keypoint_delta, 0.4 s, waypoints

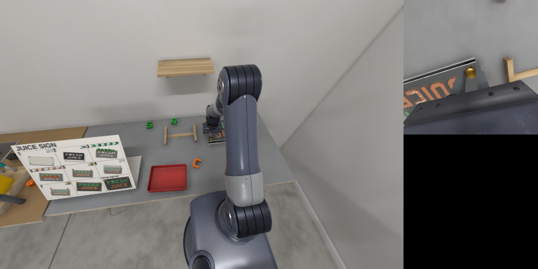R 61 692 514, 0 100 1, -99 0 -10, 25. Base. Head -8 52. Camera 749, 0 79 61, 100 0 0

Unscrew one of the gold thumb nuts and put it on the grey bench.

R500500500475499523526500473 B500500500 E500500
